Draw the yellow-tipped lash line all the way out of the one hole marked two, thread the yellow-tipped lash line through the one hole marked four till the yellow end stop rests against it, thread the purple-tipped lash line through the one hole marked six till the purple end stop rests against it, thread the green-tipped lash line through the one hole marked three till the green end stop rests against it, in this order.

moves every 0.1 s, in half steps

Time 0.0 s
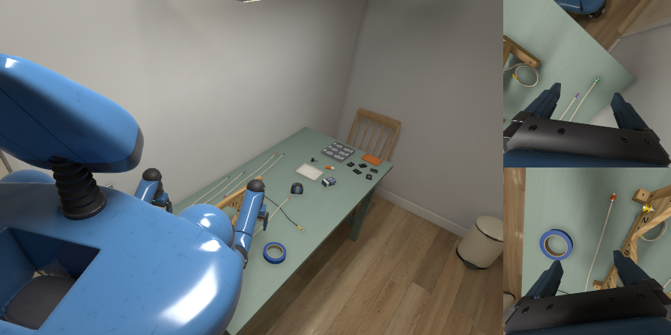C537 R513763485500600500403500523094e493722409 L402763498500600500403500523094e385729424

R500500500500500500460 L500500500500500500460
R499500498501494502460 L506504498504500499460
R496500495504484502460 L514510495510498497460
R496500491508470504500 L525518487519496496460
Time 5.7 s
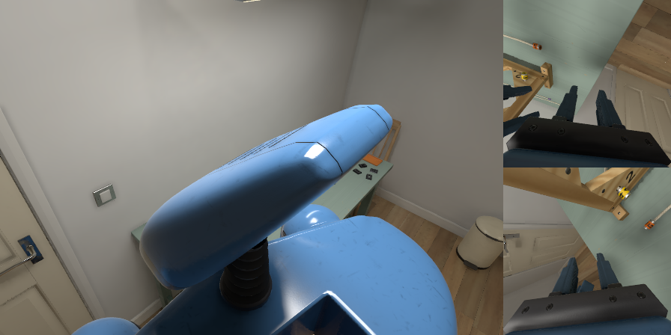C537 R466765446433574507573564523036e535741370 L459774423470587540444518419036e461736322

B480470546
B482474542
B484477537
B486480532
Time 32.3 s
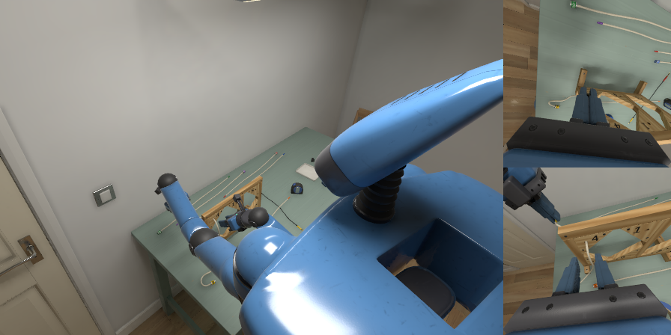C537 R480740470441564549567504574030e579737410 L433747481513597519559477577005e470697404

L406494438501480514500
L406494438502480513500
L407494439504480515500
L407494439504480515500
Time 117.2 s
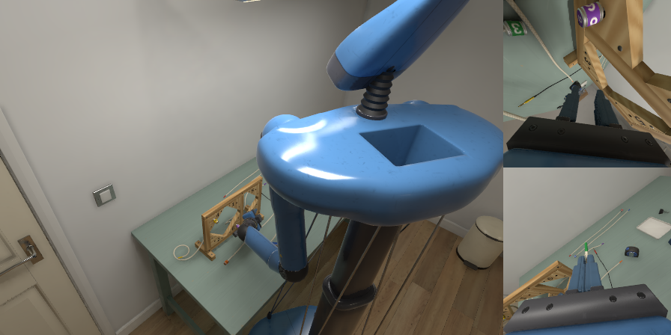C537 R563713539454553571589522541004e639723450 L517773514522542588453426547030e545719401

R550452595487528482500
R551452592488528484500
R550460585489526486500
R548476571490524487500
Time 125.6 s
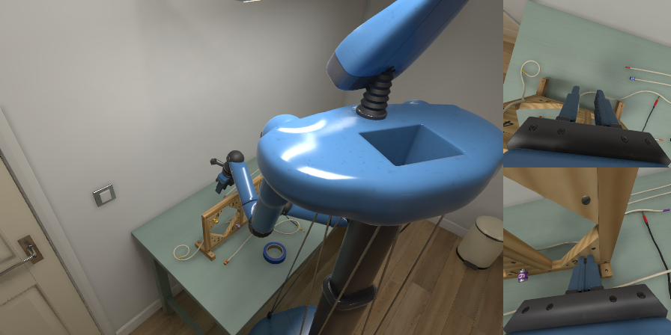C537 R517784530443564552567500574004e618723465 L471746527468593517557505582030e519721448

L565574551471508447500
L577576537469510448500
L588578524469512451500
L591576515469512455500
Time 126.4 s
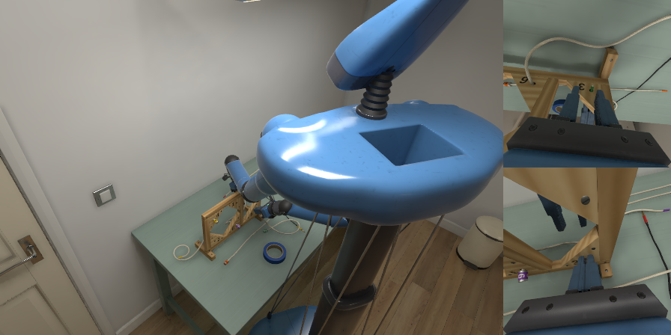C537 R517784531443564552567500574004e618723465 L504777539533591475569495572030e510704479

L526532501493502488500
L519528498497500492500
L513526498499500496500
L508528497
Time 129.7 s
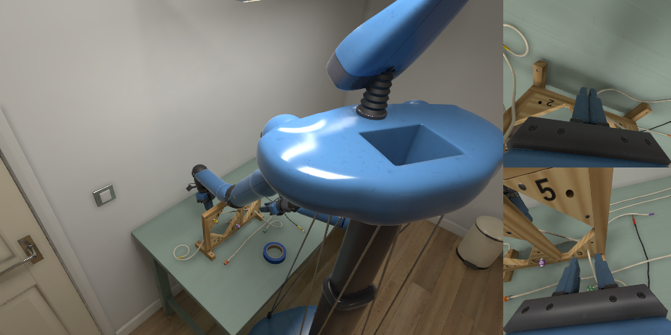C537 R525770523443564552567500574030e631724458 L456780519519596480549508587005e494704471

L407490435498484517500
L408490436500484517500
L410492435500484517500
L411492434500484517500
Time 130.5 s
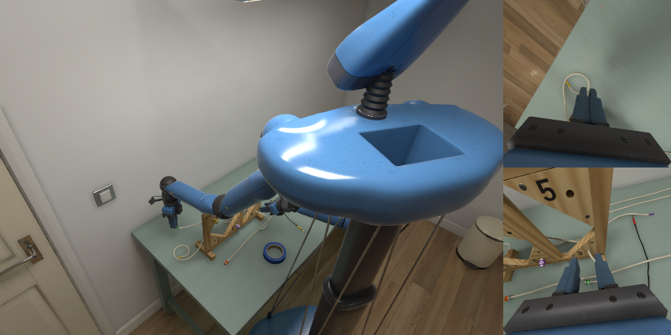C537 R525770523443564552567500574030e631724458 L416776490501599484522515596005e483706457

L411488437502484513500
L417488442504486512500
L430490452503488510500
L451494467502492506500
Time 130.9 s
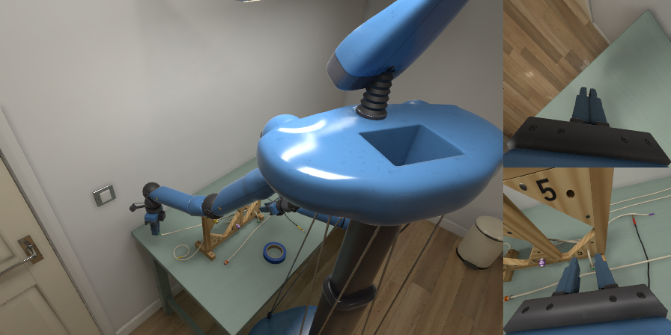C537 R525770523443564552567500574030e631724458 L401774479495599486511514598005e474701453

L466494478501496504500
R500500500 L472496483501498504500
L476496485500498503500
L478496487501498502500
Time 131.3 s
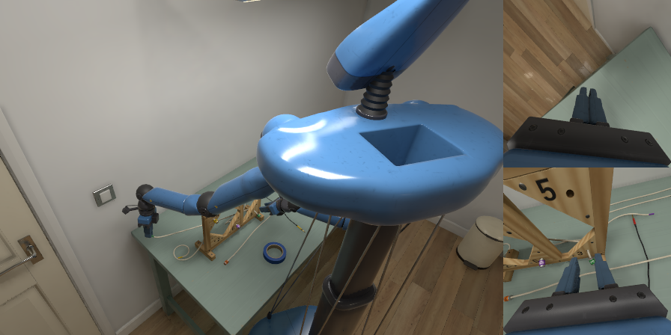C537 R525770523443564552567500574030e631724458 L393773474493599486508514599005e470698451

L476496488
L476496488
L479496488
L480496490
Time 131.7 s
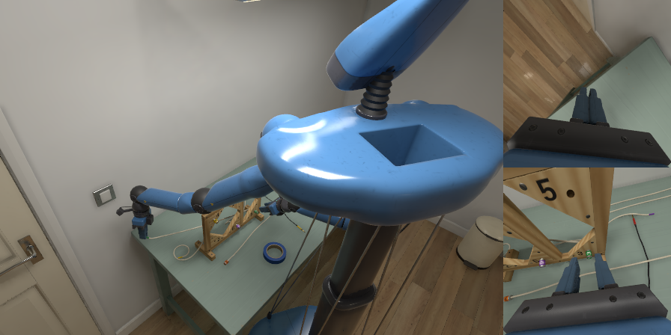C537 R525770523443564552567500574030e631724458 L388772472493599487508514599005e465693451

L484498492
L494498495
hold
hold
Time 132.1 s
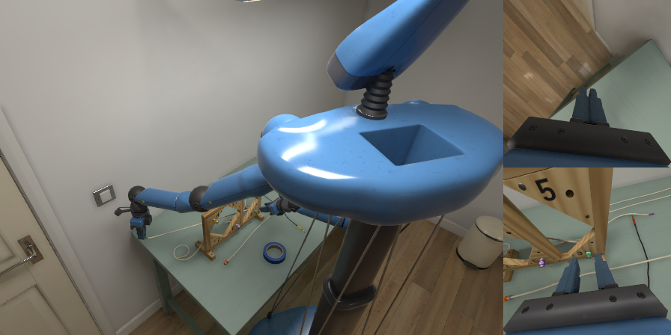C537 R525770523443564552567500574030e631724458 L388772471493599487508513599005e463691451

hold
hold
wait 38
L497500500498500501490
L504506505501500502500
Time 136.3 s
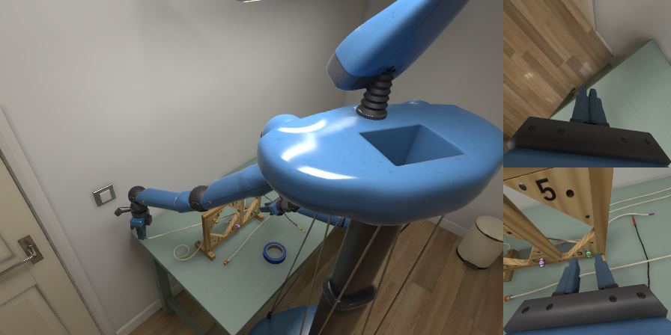C537 R525770523443564552567500574030e631724458 L388772471493599487508514599005e463691451

L511514512507500502500
L527530523512500503500
L543544535517502502500
L555554544522502503500
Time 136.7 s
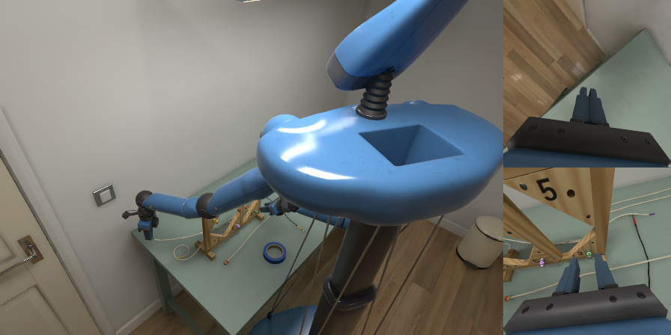C537 R525770523443564552567500574030e631724458 L394780477491600497508503600005e469698450

L559558549525502504500
L553558545524500502500
L543552538518500501500
L532544526514502502500
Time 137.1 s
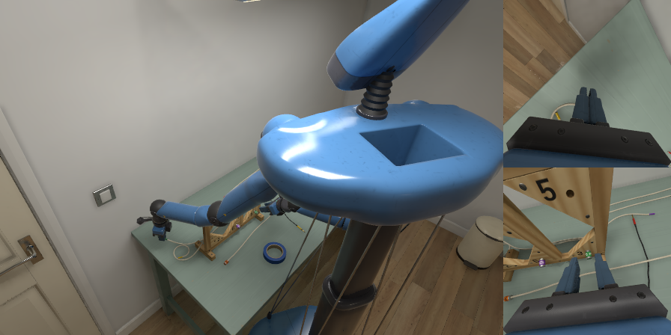C537 R525770523443564552567500574030e631724458 L404791486490599512509489599005e479706448

L522540516510502500500
L512538509506500501500
L505536504
L501532502
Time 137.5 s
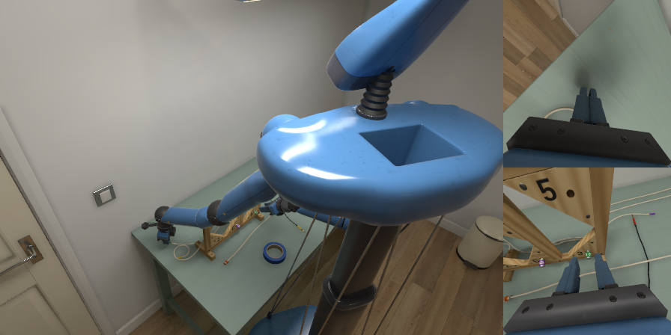C537 R525770523443564552567500574030e631724458 L407800488489598516509485598005e479706449

L500526500502500499521
L500514500
hold
hold
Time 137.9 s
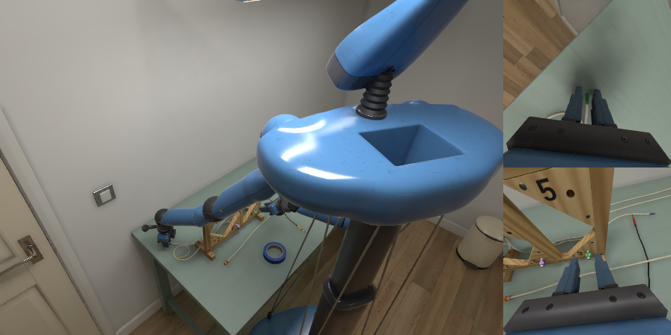C537 R525770523443564552567500574030e631724458 L407803488489598517509484598026e475703450

hold
hold
hold
hold
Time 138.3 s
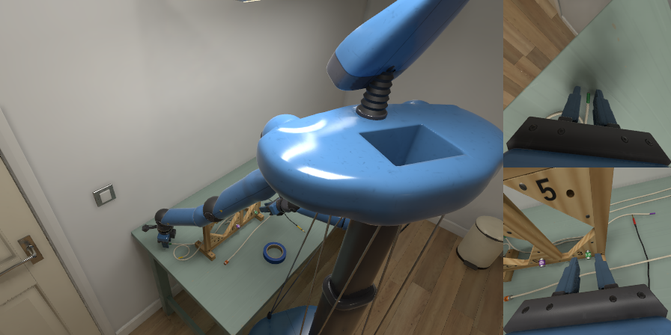C537 R525770523443564552567500574030e631724458 L407803488489598517509484598026e475703450

hold
hold
hold
hold
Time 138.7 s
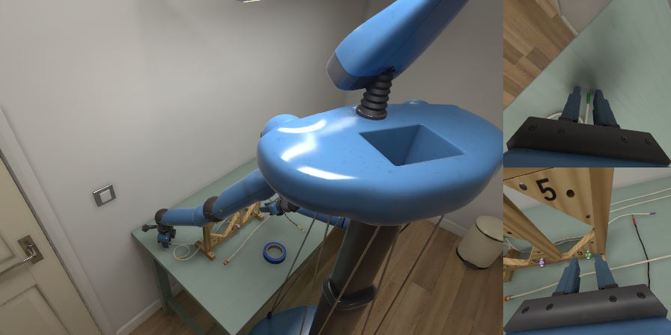C537 R525770523443564552567500574030e631724458 L407803488489598517509484598026e475703450

hold
hold
hold
R505494496 L498490501
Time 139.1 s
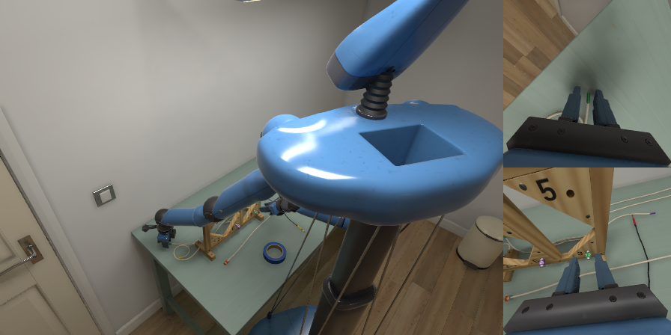C537 R525770523443564552567500574030e631724458 L407803488489598517509484598026e475703450

R508488491 L497478500
R513482488 L496458501500500497500
R518474484498500501500 L494440502
R524470479 L494420505
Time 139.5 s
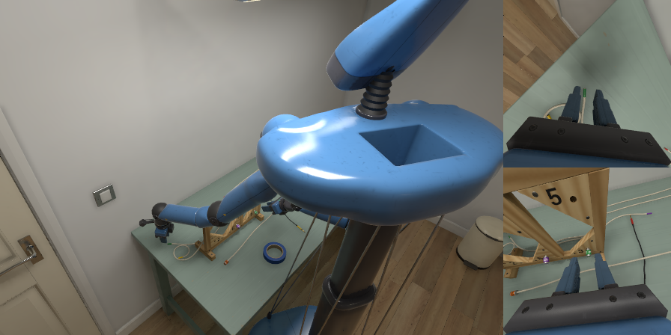C537 R529766520443564551567501574030e634724457 L406792489491598517509484598026e479706448

R525466477498498501500 L496412505
R523468478498498501500 L496416505498500501500
R520472483498498501500 L498432504
R515480486 L500454503
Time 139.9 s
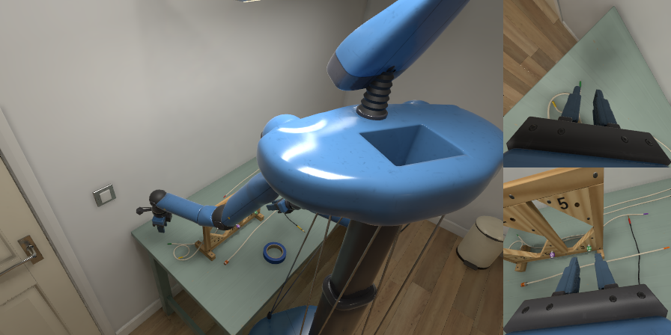C537 R534759515442564550566502575030e641723454 L406776490490598517509484598026e484709447

R508486491498500501500 L500472503500500500500
R504494495
L500496500
hold
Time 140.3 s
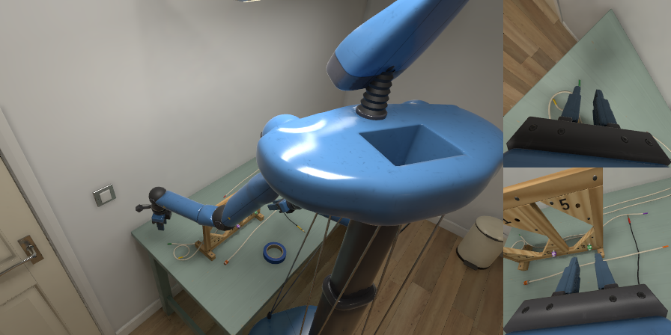C537 R535758514441564549566503575030e642723453 L406773490490598517509484598026e484710446

hold
hold
hold
hold
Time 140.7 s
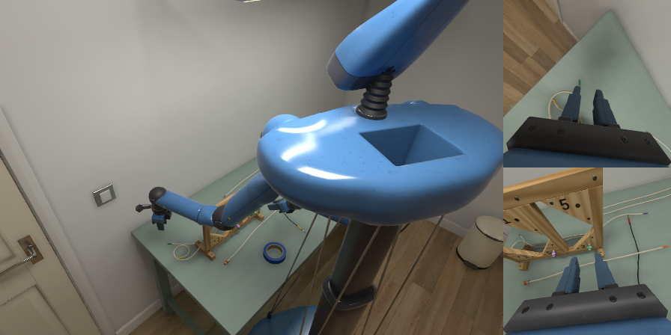C537 R535758514441564549566503575030e642723453 L406773490490598517509484598026e484710446

hold
hold
hold
hold
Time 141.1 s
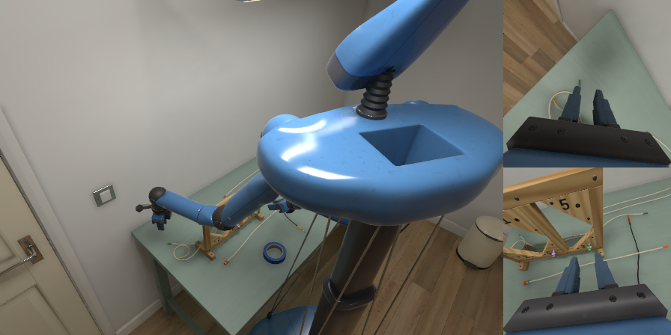C537 R535758514441564549566503575030e642723453 L406773490490598517509484598026e484710446

done
